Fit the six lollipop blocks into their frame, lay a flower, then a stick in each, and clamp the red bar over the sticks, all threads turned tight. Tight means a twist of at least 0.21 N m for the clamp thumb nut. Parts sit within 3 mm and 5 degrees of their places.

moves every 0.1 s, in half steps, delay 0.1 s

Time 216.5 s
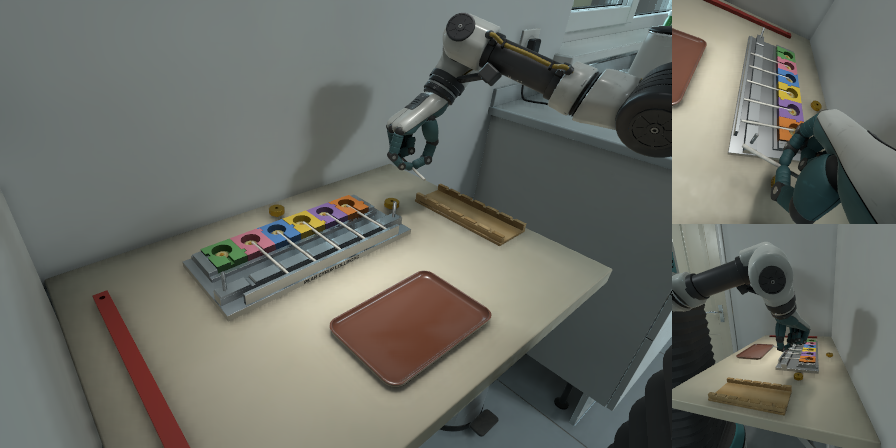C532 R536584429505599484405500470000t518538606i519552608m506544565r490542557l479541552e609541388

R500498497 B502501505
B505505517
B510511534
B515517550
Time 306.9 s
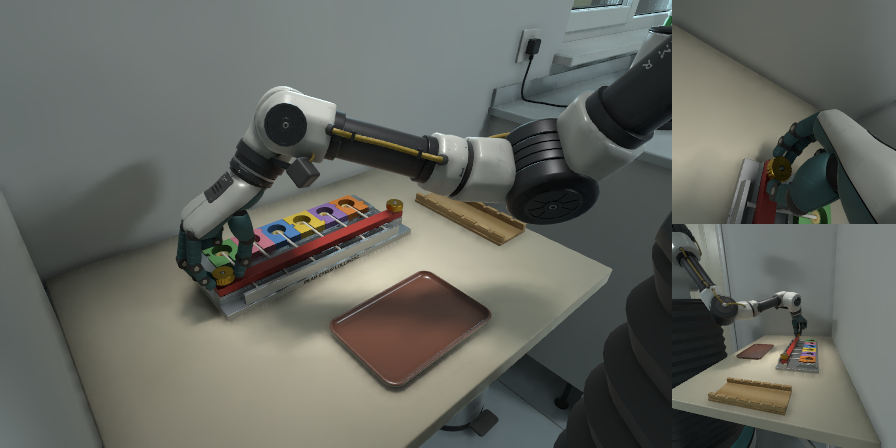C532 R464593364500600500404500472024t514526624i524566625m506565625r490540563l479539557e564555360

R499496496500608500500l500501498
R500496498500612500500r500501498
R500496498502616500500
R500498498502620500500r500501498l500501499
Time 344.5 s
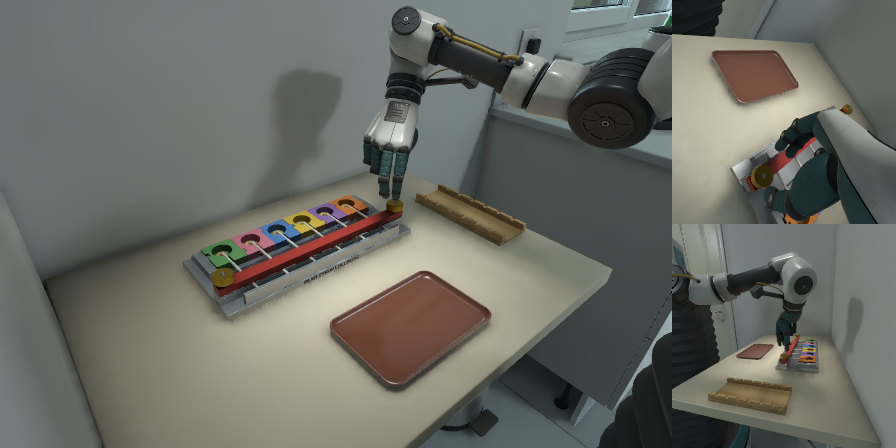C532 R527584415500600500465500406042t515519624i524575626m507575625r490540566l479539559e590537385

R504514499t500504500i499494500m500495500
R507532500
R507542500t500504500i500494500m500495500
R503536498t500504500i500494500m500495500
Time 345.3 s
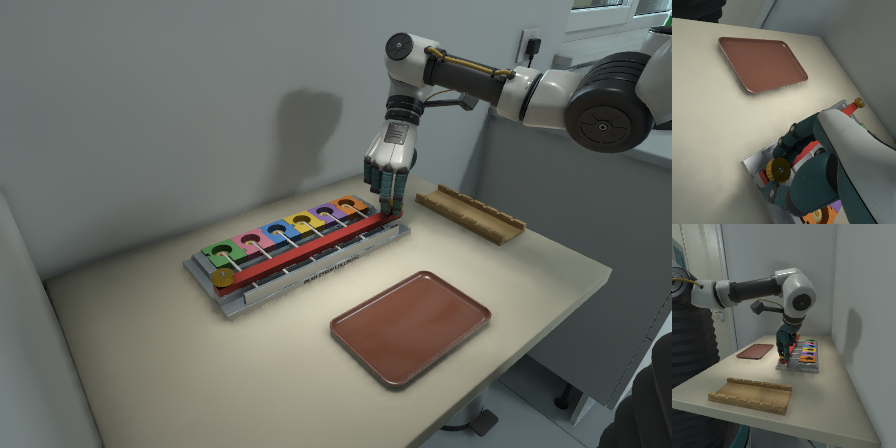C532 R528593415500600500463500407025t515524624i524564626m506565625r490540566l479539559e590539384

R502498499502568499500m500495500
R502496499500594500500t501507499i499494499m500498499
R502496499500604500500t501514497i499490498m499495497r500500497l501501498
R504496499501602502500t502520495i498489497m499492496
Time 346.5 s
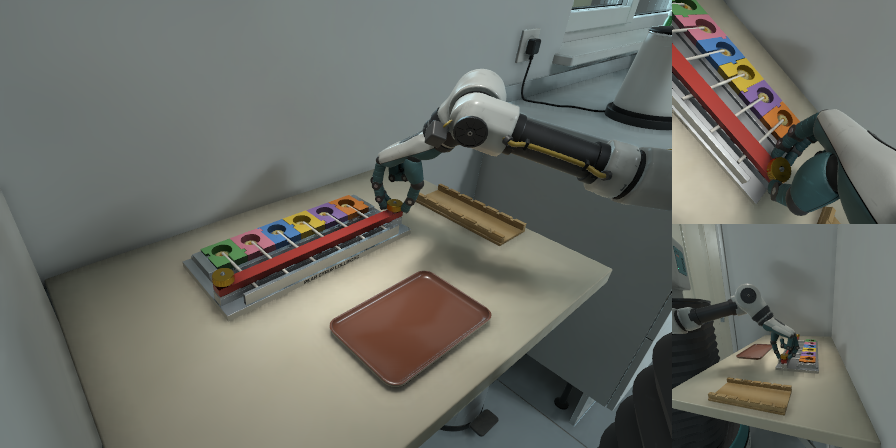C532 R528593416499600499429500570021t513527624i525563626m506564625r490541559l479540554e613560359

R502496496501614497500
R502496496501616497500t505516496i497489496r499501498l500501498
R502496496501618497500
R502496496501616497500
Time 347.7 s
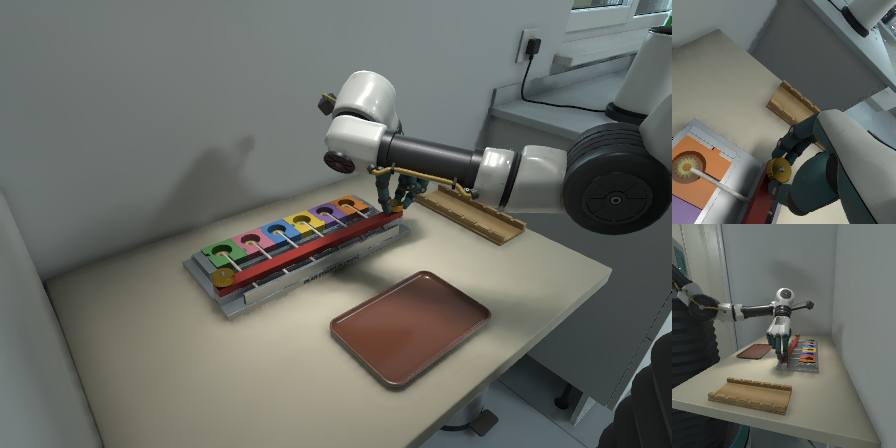C532 R528593416500600501576500565022t513527624i524562626m506564625r490542556l478542551e575550353

R501496494499490498500t500499500i500501500m500501500r500499500
R499496496498468501500t500498500i500502500m500502500r500499500
R501498497498442501500t500496500i500504500m500504500
R501498497500424500500t501494500i500508499m500506499r500499502l500499502
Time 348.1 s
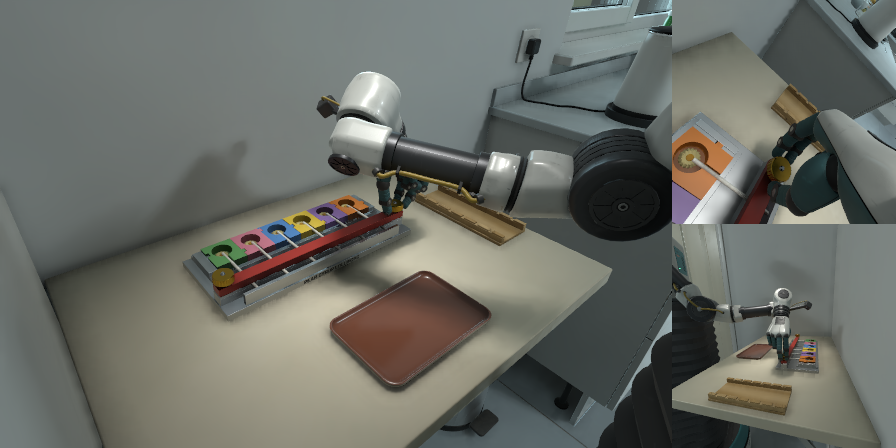C532 R528593416500600500561500580027t513524624i524566626m506567626r490541556l478542551e580553351

R501496497500416500500t501497500i499508499m500506499r500499506l500499503
R502496499501414502500t502499500i499504499m500503500l501497504
R502496499501412502500t501501500l501499505
R502498499500412500500t501501500i500499500r500500502
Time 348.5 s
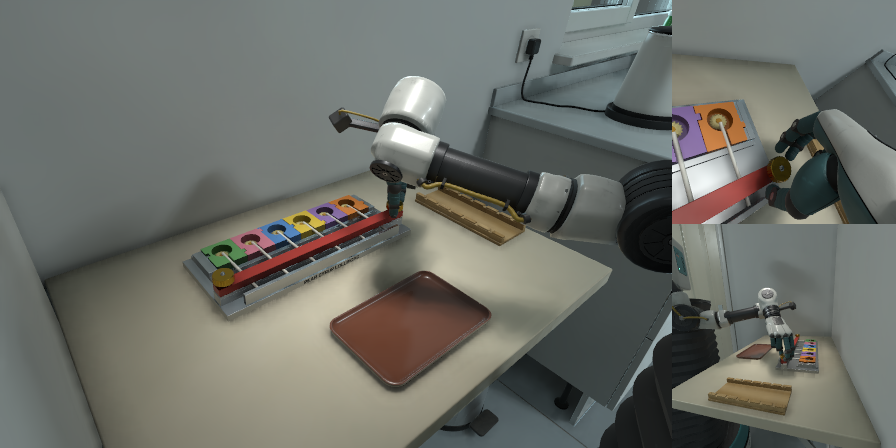C532 R528593416500600500505500600036t514521624i523573625m506572625r490540562l479539556e594560349

R501496497500414500500i500499500r500500502l500500503
R501496497500420500500r500500502
R501496497501432502500r500500502l500500502
R501496497501456502500r500500502
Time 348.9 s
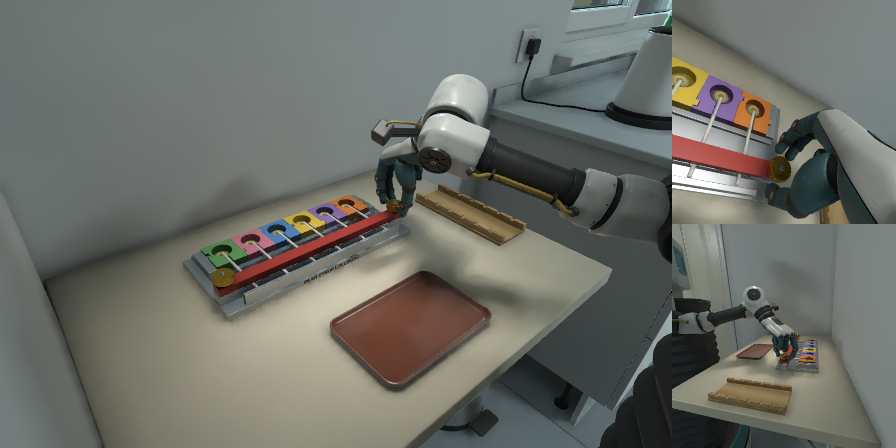C532 R528593416500600500450500587035t515522624i523572625m506572625r490540564l478539559e608561355

Rr500500502
hold
hold
hold
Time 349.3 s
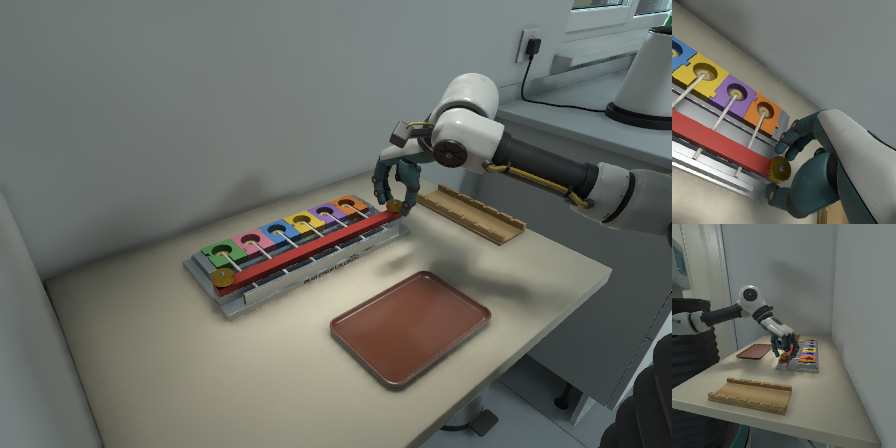C532 R528593415500600500444500583035t515522624i523572625m506572625r490540566l478539560e610561356

R500498500t500505500i500496500m501495500
R501498502
Ri500496500m500495500
Rt500499500i500496500m500495500
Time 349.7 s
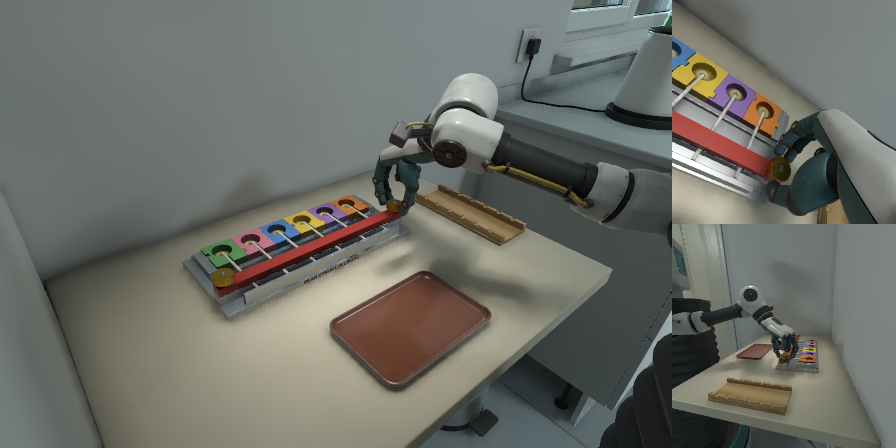C532 R528593416500600500444500583027t515525624i523568625m507567625r490540566l478539560e610561356

Ri500496500m500495500
Ri500496500m500499500
R499498498500502500500t501506499i500498500m500497499
R501498497500508500500t502519495i499493498m499492496r500500497l501500498
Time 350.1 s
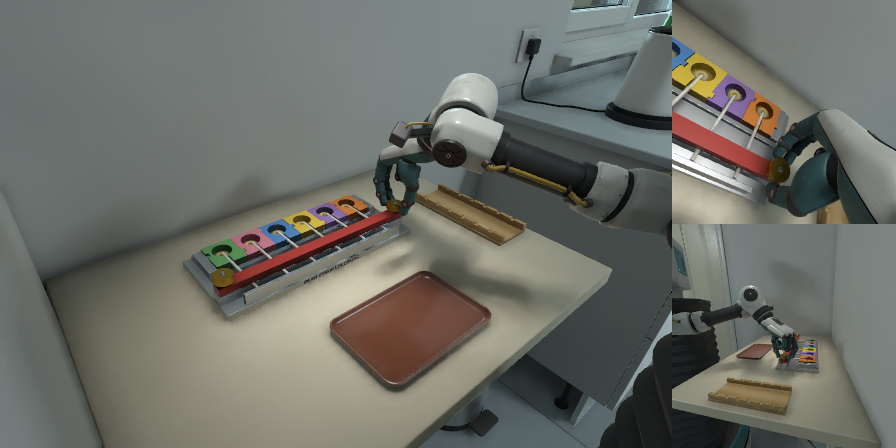C532 R528593416500600500445500583026t515524624i524565625m506565626r490540566l478539560e610561356

R501496497500520500500t503529491i498488496m499486494
R501496497500532500500t503531489i498486495m499485493r500500497l501500497
R499496498500538500500i498486495m500484493r500500497
R499496498500536500500t505530489i498485495r500500497l501500498
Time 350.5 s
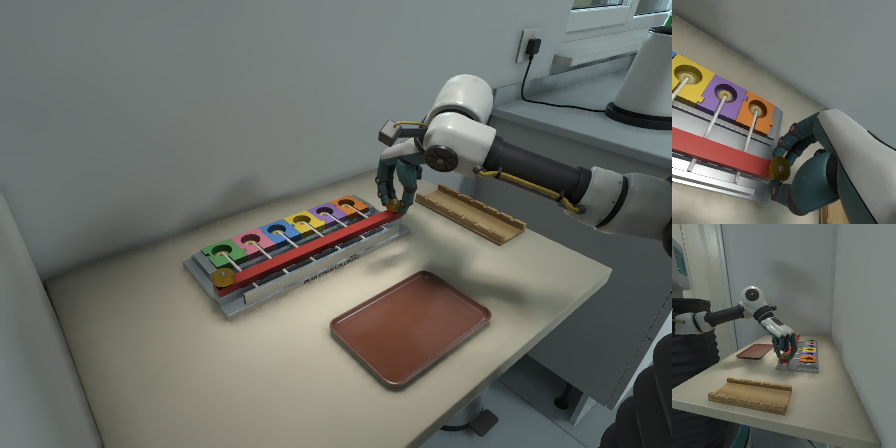C532 R528593416500600500461500592021t512527624i524564625m506563625r490540562l479539557e606561353

R500496500500522500500t507530489i498486495r500500497l501500498
R502496499r500500497l500500498
hold
Rt509531488m498484493r500501497l500500498
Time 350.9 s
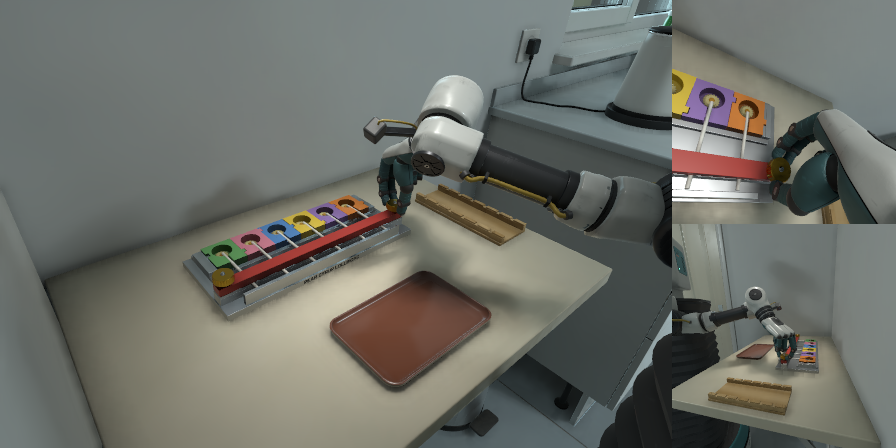C532 R528593416500600500470500596021t512527624i525562625m507564625r490540559l479539554e603561352

R501496497500504500500
R501496497500516500500
R502496499500528500500r500501499l500501499
R502496499502524499500
hold
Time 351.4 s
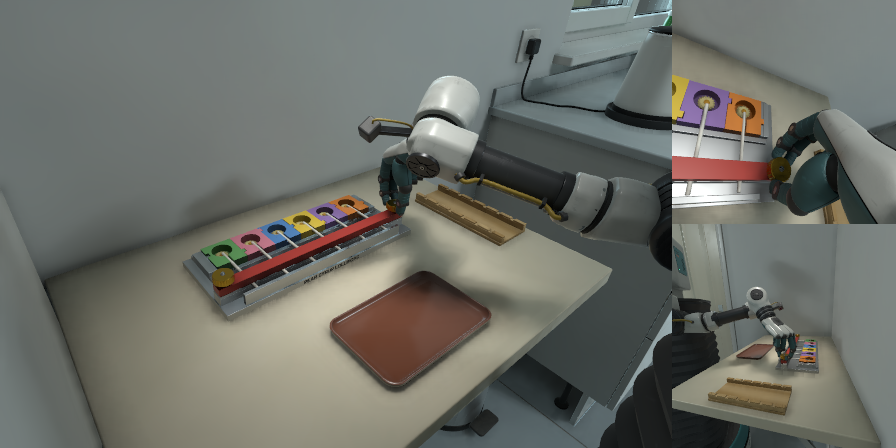C532 R528593416499600500482500598020t512528624i525563625m506564625r490541557l479540552e600561350

Rt510530488r499501499l500501499
hold
R502496499500504500500
R502496499500516500500
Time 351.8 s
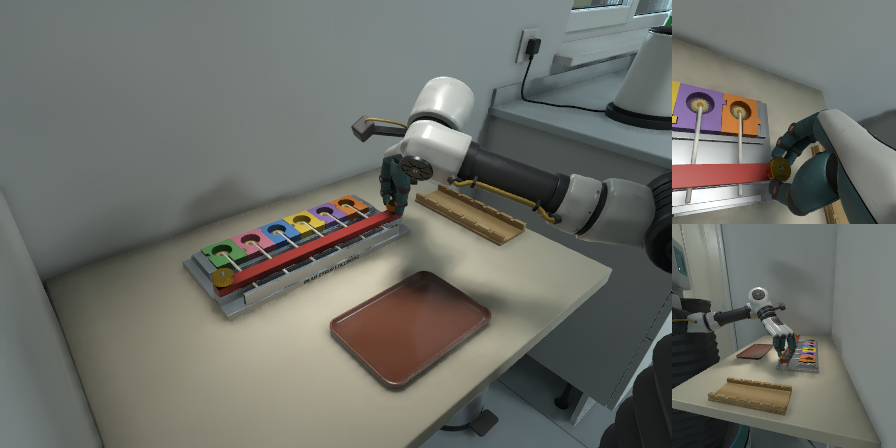C532 R528593416500600500484500599020t513528624i525563625m506563625r490542556l478541551e600561350

R500496500500528500500
R500496500500524500500
hold
R502496499
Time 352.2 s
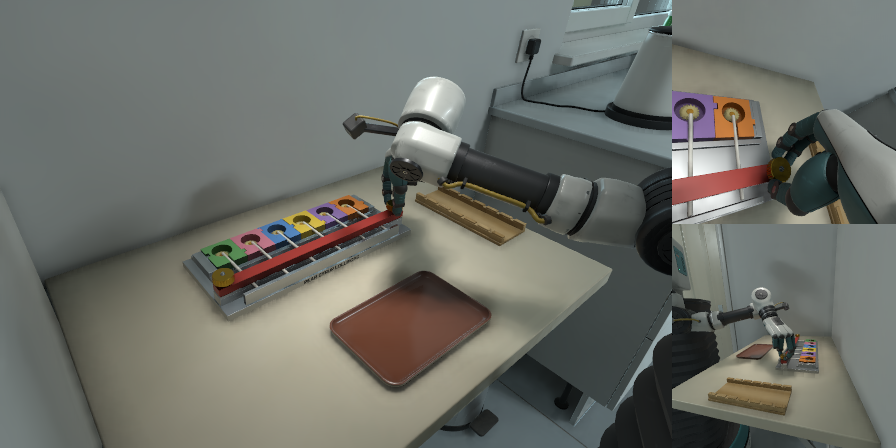C532 R528593416500600500498500600021t514527624i525562625m506563625r490542556l478541551e596560350

hold
R502496499500502500500
R502496499500516500500t509531488i496486495r500501500
R502496499500528500500
R501496497500524500500
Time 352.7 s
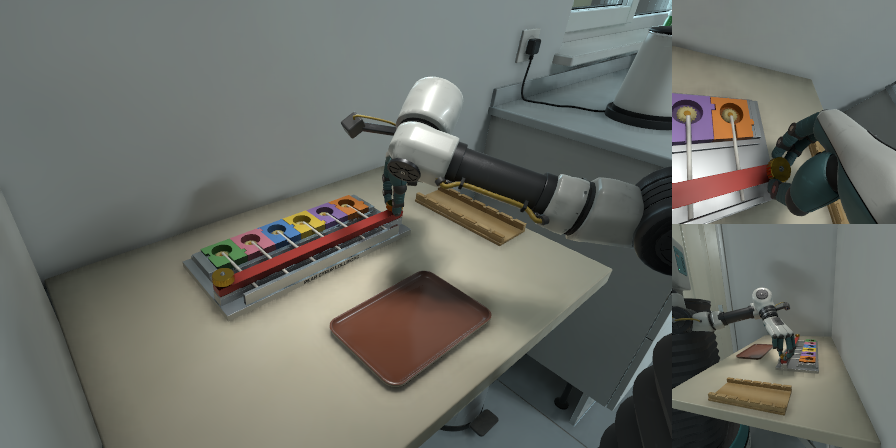C532 R528593416500600500505500600021t515527624i524563625m506563625r490542556l478541551e594560349

hold
hold
R502496499500516500500
R502496499500530500500
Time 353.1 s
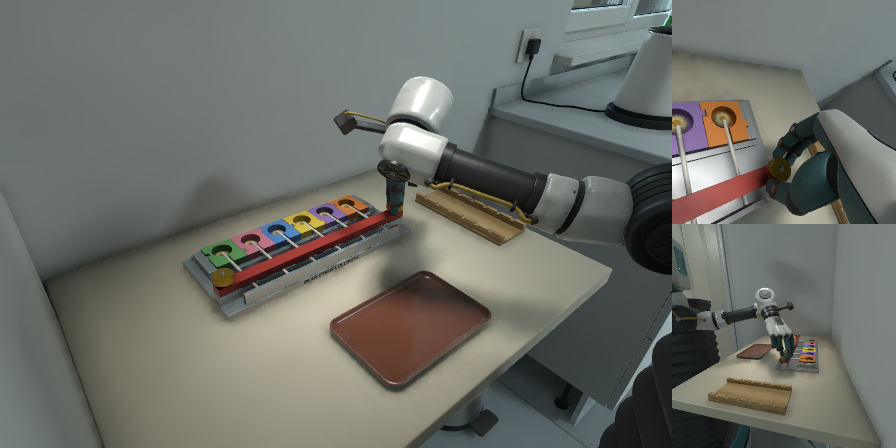C532 R528593416500600500513500599021t516527624i523563625m506563625r490543556l478541551e592559349

R502496499500524500500
hold
hold
hold
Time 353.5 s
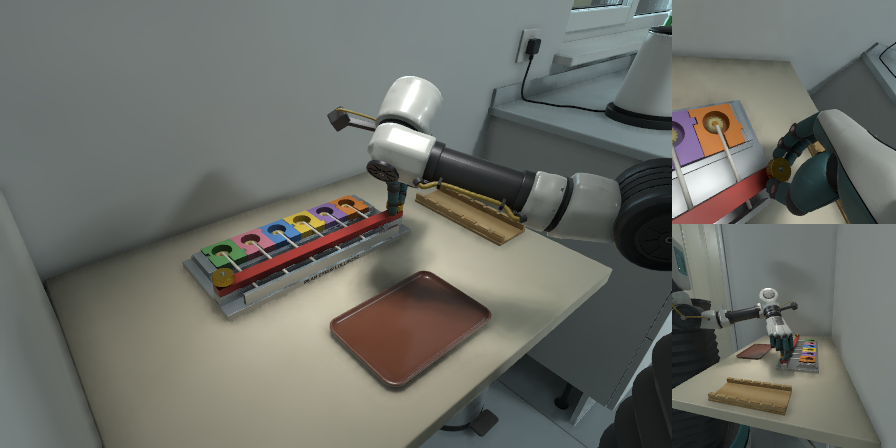C532 R528593416500600500525500597021t515527624i523563625m506563625r490543556l478541551e589558349

hold
R501496497502518499500
R501496497502530499500
R502496499500526500500
hold
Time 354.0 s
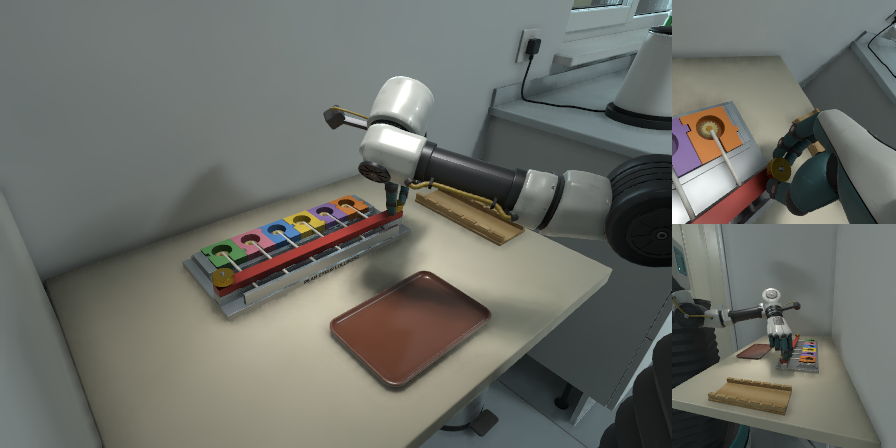C532 R528593416500600500538500592021t515527624i523563625m506563625r490543556l478541551e586556350

hold
R503496498500516500500
R503496498500530500500
R501496497500524500500
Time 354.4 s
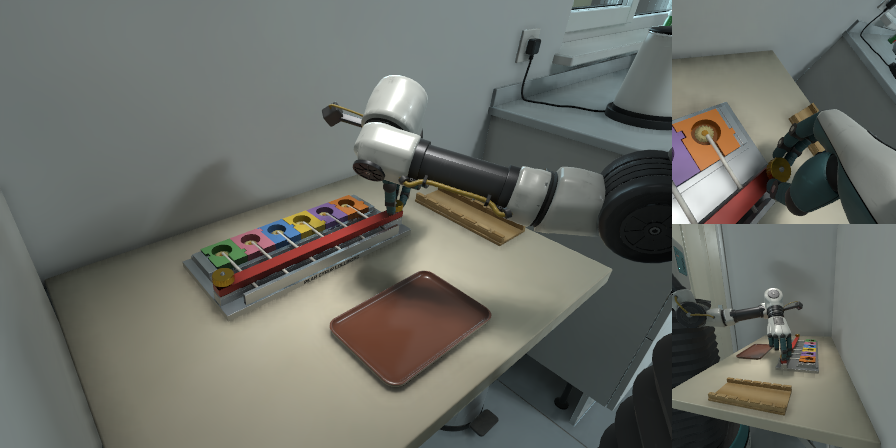C532 R528593416500600500548500588021t515527624i523563625m506563625r490543556l478541551e583555350

hold
R503496498500504500500
hold
hold
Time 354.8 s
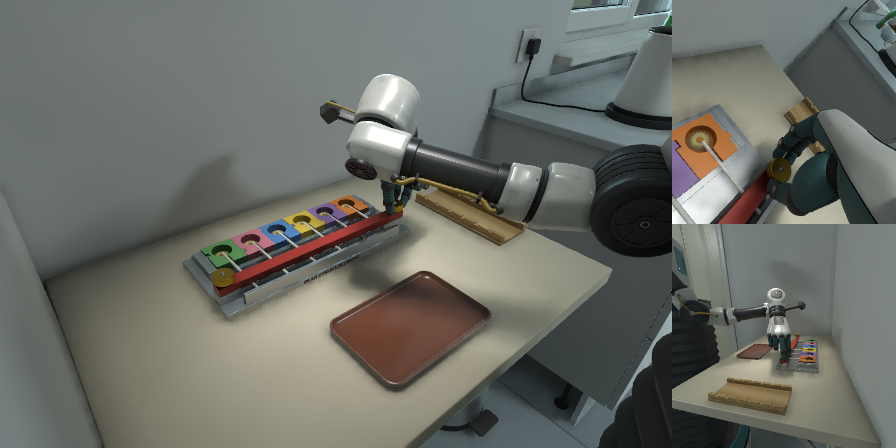C532 R528593416500600500551500586021t514527624i523563625m506563625r490543556l478541551e582555351

R502494499500498500500t506524493i498490497m500489496
R502492499500492500500t502508498i499496499m500496499
R503486498500482500500t500499500i500501500m500501500
R501478497500470500500t500497500i500503500m500503500
